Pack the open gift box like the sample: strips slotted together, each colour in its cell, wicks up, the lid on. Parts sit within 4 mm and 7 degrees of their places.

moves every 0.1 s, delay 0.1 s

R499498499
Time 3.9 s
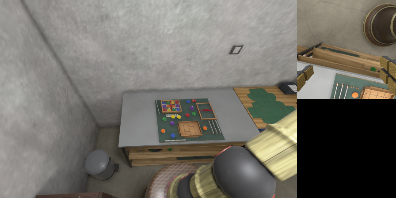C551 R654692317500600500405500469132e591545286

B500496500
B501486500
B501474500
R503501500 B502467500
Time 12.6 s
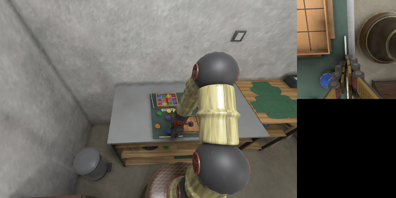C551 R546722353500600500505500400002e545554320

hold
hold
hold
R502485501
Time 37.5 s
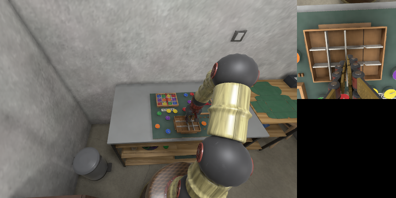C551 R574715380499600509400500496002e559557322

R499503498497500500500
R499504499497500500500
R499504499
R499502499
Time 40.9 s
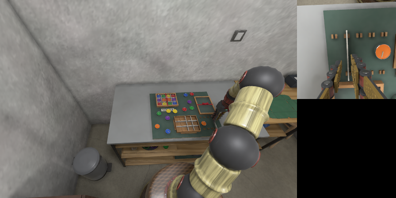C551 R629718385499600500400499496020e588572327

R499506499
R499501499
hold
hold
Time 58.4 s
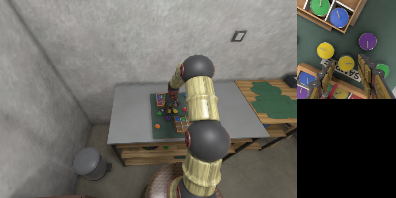C551 R542721407500600499416499446051e542570341

hold
hold
hold
hold
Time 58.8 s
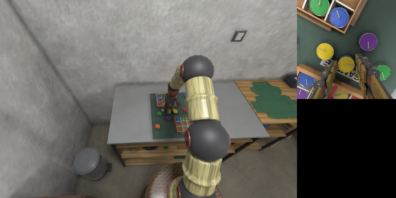C551 R542721408499600500416499446036e542570341

hold
R503485498500503500500
R508473495500506500500
R523473488501511500500
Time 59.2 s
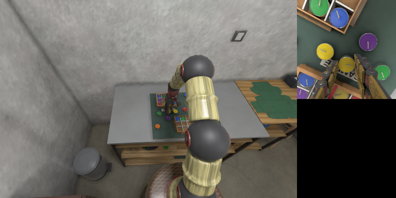C551 R543718407499600500414499448035e543566338

R538485479500516500500
R547494475500519500500
R549497476500520500500
R548499475499520500500
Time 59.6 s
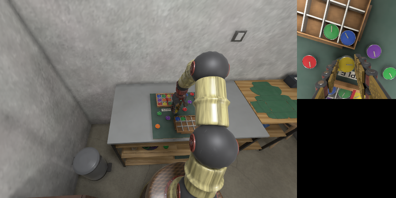C551 R559712399499600501405499469035e552561332

R546501475499518499500
R538503479500514499500
R528505484500510499500
R515503492
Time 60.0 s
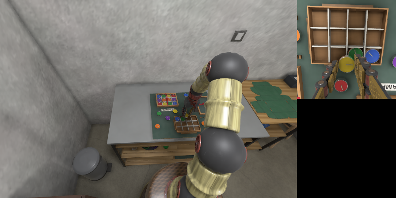C551 R577714390499600501400499493035e561561329

hold
hold
hold
hold
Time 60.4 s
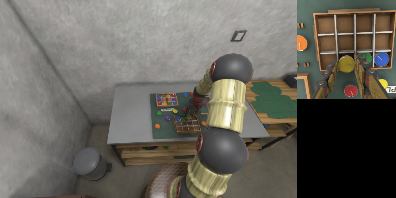C551 R579715389499600500400500495035e562561329

hold
hold
R499498498
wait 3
R500502499
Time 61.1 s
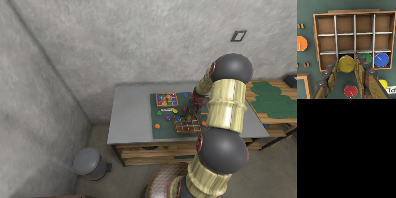C551 R579714389500600500400500495035e561561329

R500507499500501500511
R500507499
R499504499500500500500
hold
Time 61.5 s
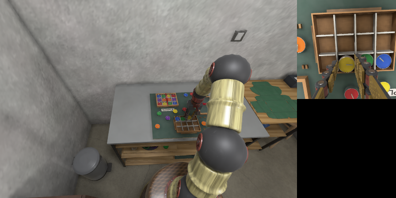C551 R579717389499600500400499496035e562563331

R499499498
hold
hold
hold
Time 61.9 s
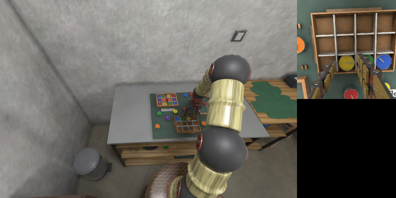C551 R579718389500600500400500495046e562563331

hold
R498491508500500500506
R497484519
R495487536
R493496547
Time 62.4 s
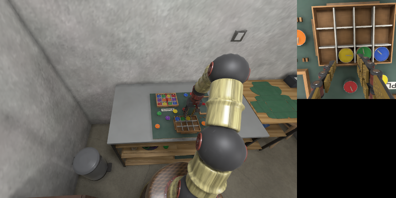C551 R578714398500600500400500495048e561564334

R492503545
R494505534
R497503516
hold
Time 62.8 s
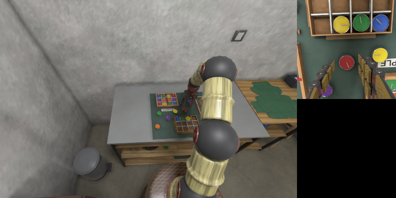C551 R576716411499600499400499495052e560571340

R500497498
hold
R499500499
R499507499
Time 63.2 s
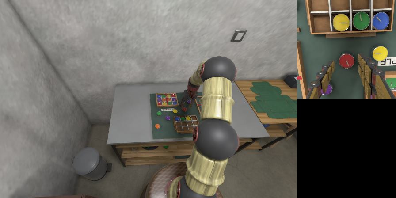C551 R576716412499600500400499495052e560571341

R499513498501500500480
R499512498
R500506498
R500500499
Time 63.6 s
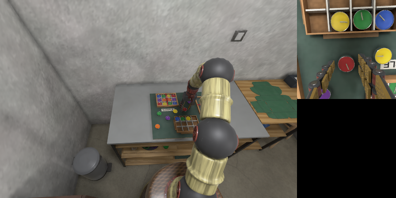C551 R576721411499600501400499495049e560574342

hold
hold
hold
hold
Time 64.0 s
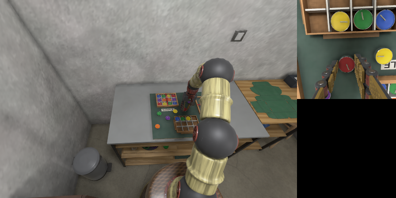C551 R576721412499600501400499495035e560574342

hold
R500486497
R503475493
R512474481
R520483467
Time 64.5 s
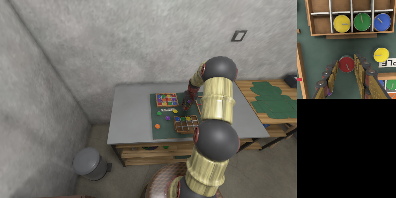C551 R578714408500600501400500496035e561568337

R525492459
R525498459
R520503466
R514505476
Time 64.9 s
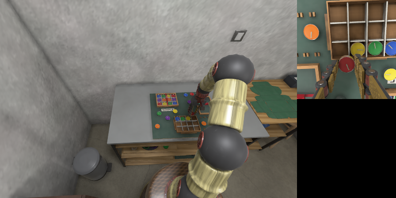C551 R588713393499600501400499495035e566562330

R506503487
hold
hold
Re501501508
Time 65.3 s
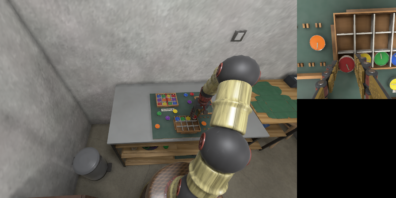C551 R590714390499600501400499495035e567562329

R500498499
R500499499
hold
R500499499
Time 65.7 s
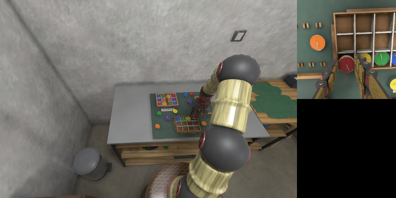C551 R590714390499600501400499495035e567562329

R500501498
R500504498
R500507499500500500511
R500506499
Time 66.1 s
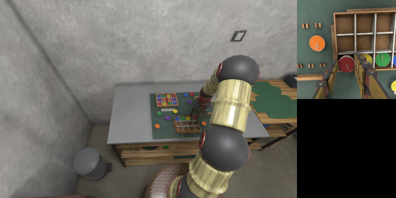C551 R590717390499600501400499495035e568564331

R499503499
R499500499
hold
hold
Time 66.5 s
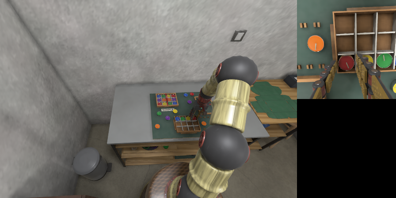C551 R590718390499600501400499495046e568564331

hold
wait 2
R498485499500500500506
R492474499
R474476500
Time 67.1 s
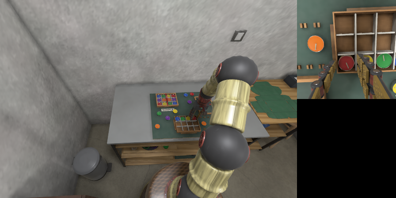C551 R589715390499600501400499495046e566561328

R455489499
R446497500
R445499501
R446498501500500500500
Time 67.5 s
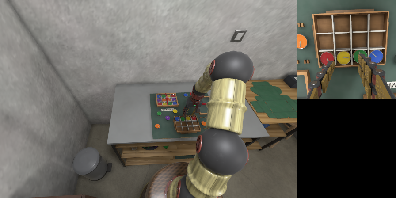C551 R572711390500600500400500495052e555558328

R445498500
R445500499
R448503499
R460510500
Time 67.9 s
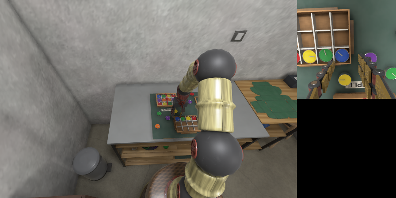C551 R549711391501600500400501495052e544557329

R474515500
R489511500
R497503499
hold
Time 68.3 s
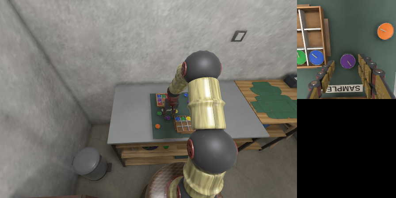C551 R540716391500600500400500495052e540560331

hold
R499507500
R498514500500500500480
R498513499
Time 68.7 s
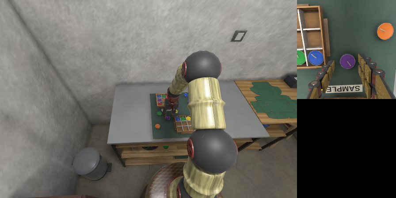C551 R539718391500600500400500495052e540562334

R499506500
R500501499
hold
hold
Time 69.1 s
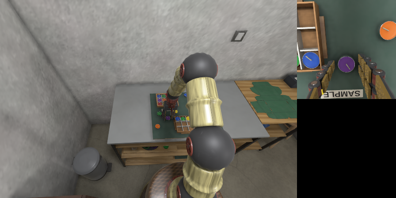C551 R539721391500600500400500495052e540564334

R500498500
hold
hold
hold
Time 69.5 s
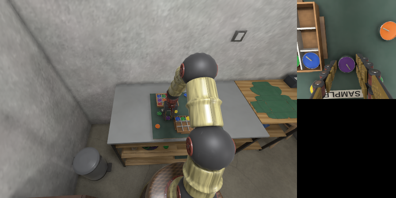C551 R539721391500600500400500495036e540564334

hold
R501487498
R505477496
R516475488
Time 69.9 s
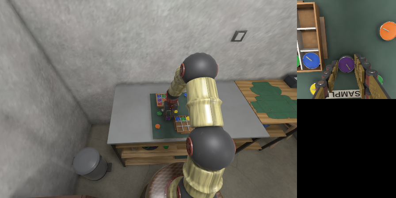C551 R539718391500600501400500495035e540560331

R528483478
R535491474
R536498474
R530503479
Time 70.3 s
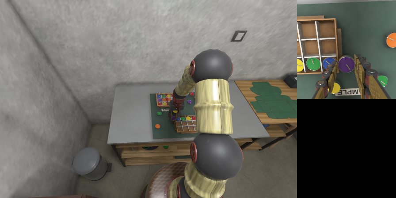C551 R551713383499600501400499495035e548555325

R521505485
R510503492
hold
hold
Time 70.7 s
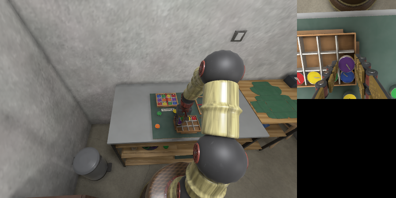C551 R558715378499600500400499496035e550556324

hold
R499500499
R499501498
R499504498
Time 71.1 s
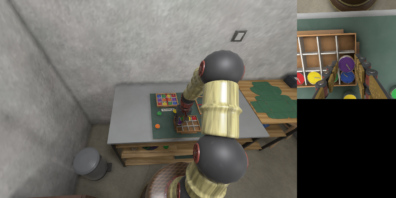C551 R558715378500600500400500495035e551556325

R500505499500500500511
R500504499
R500502500
R499501499
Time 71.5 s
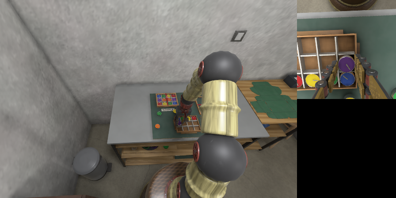C551 R558717377500600500400500495035e551557326

hold
hold
R500498499
hold
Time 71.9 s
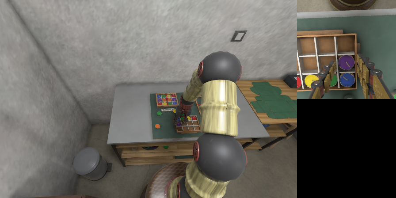C551 R558718378500600500400500495046e551558326

hold
hold
R503486499500500500506
R509476499
R526478500
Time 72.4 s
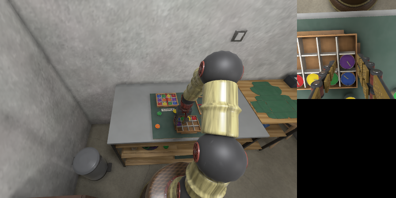C551 R560713378500600500400500495046e551555323

R541489499
R551496501
R552498502
R552499501
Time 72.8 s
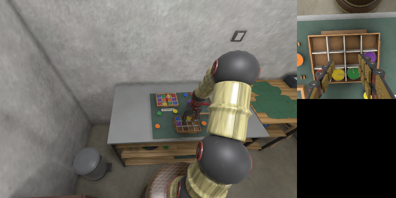C551 R579711378499600500400499495052e561555322

R551500501
R550503500
R548506501
R538511500
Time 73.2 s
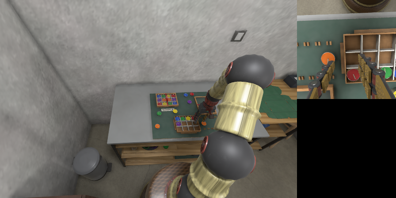C551 R600712379499600500400499495052e573559323

R526512500
R513508499
hold
hold
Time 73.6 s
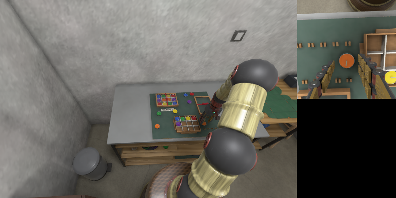C551 R607716379499600500400499495052e577563324

hold
R499506499
R499513499501500500480
R499513498
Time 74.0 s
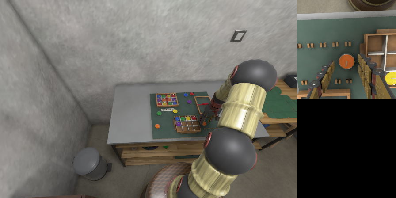C551 R607719379500600500400500495052e578565326

R500506499
R499501499500500500500
hold
hold
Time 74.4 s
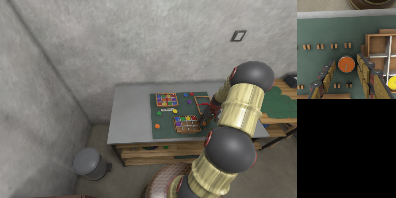C551 R607721379500600500400500495041e578566327

hold
hold
hold
R497486498
R492474498
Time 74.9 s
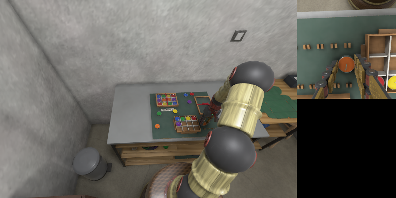C551 R607721379499600500400499495035e578565326

R476473499
R460483498
R450492498
R448497498
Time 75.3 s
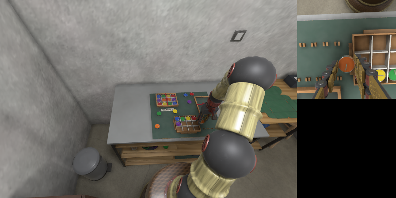C551 R595712379500600501400500495035e568558323

R448499497
R450500497
R459502498
R470505498
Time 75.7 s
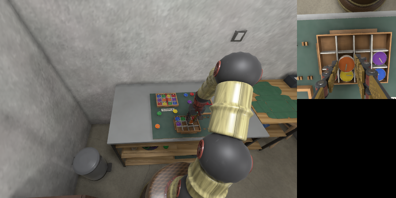C551 R575713378500600500400500495035e558556323

R485503499
R495500499
hold
hold
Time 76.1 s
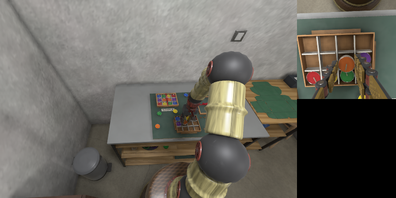C551 R569714378499600500400499495035e556556324

R500504499
R500510499500500500511
R500510499
R500504499
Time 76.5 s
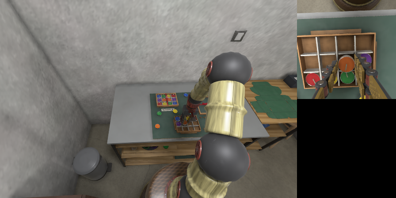C551 R569717378499600500400499495035e557559326

Re499501507
R499498498
hold
hold
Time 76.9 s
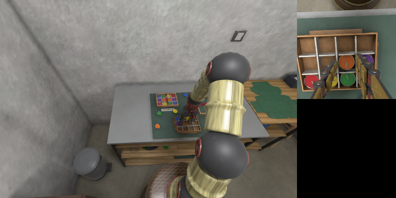C551 R569718378499600500400499495047e557558327

hold
hold
R493491498500500500506
R484484498
R469486496
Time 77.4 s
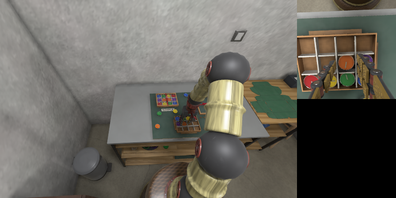C551 R567716377499600500400499495046e555556325

R456494495
R449499493
R449499495500500500500
R449499494
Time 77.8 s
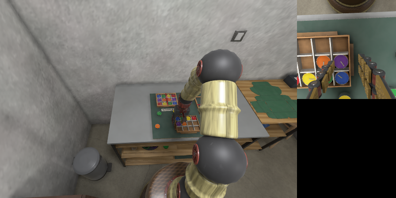C551 R549714376500600500400500495052e544554324

R449498493
R450499493
R452500494
R460503495
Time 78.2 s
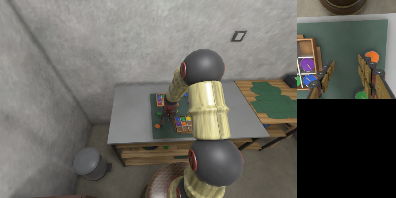C551 R528714374500600500400500496052e532554323

R471504497
R485503498
hold
hold
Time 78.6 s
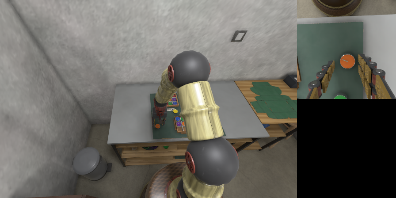C551 R518716373500600500400500495052e528555323

hold
hold
R500499500
hold
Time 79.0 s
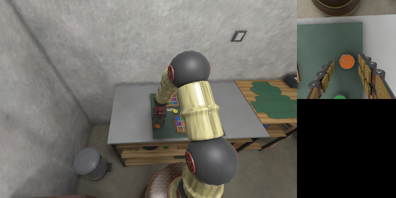C551 R518716373499600500400499496052e528555323

R500499501
hold
R501499500
hold
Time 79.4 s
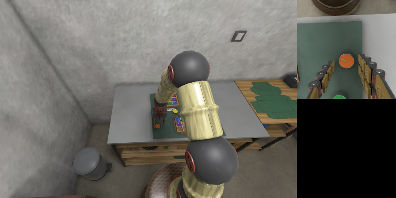C551 R518716373499600500400499496052e528555323

hold
R500506499
R500513498500500500480
R501513498
R501506500
